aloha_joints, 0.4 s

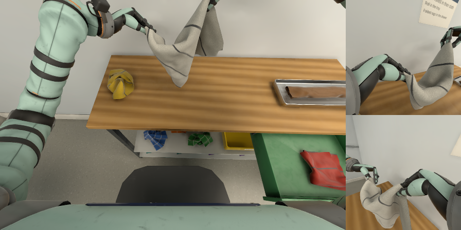R joints 82 66 -49 97 125 -58 48, 540 -91 1183, -17 63 -76, 89 43 16, 0, tips 12 35 106, 18 42 105, 4 43 106. L joints 50 39 -15 114 83 -79 89, 529 64 1117, 0 -81 -59, -99 7 -10, 0, tips 13 -35 106, 20 -43 106, 3 -38 105. Torso joints 248. Base. Head 0 55. Camera 126 0 1355, 47 0 -88, 0 -100 0
[0.880, 0.679, -0.260, 1.983, 1.449, -1.373, 1.549, 0.00, 0.013, -0.035, 0.106, 0.020, -0.043, 0.106, 0.003, -0.038, 0.105, 1.439, 1.152, -0.862, 1.688, 2.184, -1.018, 0.835, 0.00, 0.012, 0.035, 0.106, 0.018, 0.042, 0.105, 0.004, 0.043, 0.106, 0.248, 0.000, 0.000, 0.000, 0.001, 0.959]

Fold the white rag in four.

[1.091, 0.761, -0.323, 1.948, 1.523, -1.548, 1.668, 0.00, 0.015, -0.061, 0.095, 0.016, -0.028, 0.099, 0.004, -0.032, 0.101, 1.329, 1.219, -0.885, 1.795, 2.049, -0.839, 0.945, 0.00, 0.015, 0.060, 0.096, 0.016, 0.027, 0.098, 0.004, 0.033, 0.101, 0.248, 0.000, 0.000, 0.000, -0.001, 0.959]
